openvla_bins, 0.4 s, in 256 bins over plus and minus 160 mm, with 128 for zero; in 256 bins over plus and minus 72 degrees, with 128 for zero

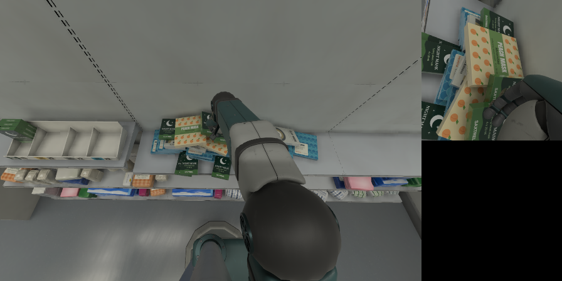R 46 -22 694, 43 56 71, -63 -38 68, 38, tips 15 20 125, 21 73 126, 4 73 126. Base. Head 90 62. Camera 890, 0 -47 -88

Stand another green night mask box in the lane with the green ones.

130 139 130 136 116 72 96 128 129 128 128 128 128 128 128 128 128 128 128 128 128
